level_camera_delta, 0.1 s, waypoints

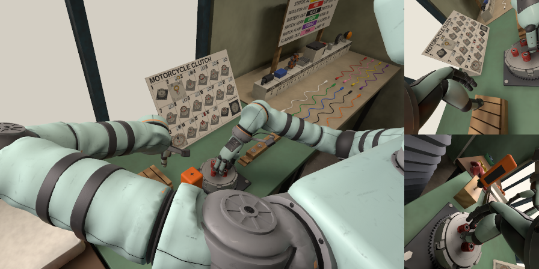R 110 619 557, -5 100 4, -78 -2 -63, 22, tips 13 22 105, 20 58 105, 5 56 105. L -76 558 535, 0 100 0, -1 0 -100, 28, tips 13 -19 104, 20 -59 106, 6 -59 105. Base. Camera 709, 4 65 76, 100 -6 0

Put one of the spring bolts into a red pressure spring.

R500499499500500502506t500497500i500502500m500504500 L500500500500500500501t500501500m500500500 B500500500
